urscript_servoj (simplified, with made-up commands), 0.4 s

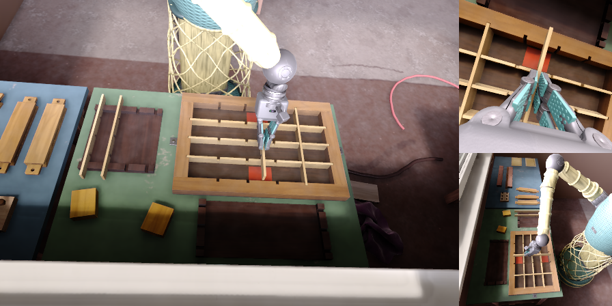R joints 125 12 43 109 90 49 102, 744 9 92, 36 -8 -93, -21 -98 0, 6. Torso joints 650. Camera 1185 -270 836, -48 19 -86, 21 97 10
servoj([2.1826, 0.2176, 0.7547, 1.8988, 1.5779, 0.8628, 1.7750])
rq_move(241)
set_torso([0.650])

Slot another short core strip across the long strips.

servoj([2.1436, 0.1481, 0.7812, 1.8326, 1.5878, 0.8681, 1.7904])
rq_move(255)
